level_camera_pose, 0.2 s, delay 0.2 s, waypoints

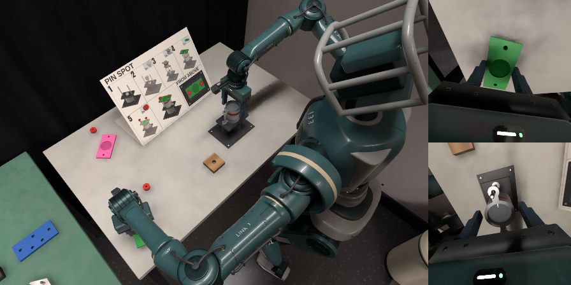R 70 829 728, -3 100 -3, -70 0 72, 80. L -246 940 303, 0 100 -1, 91 0 42, 55. Base. Camera 1767, 0 83 56, 100 0 0
R517707432497600497430500572080 L438735326500600499591500542055 B500500500

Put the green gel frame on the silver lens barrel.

R521691441497600497430500572080 L447721338500600499596500529045 B499500500
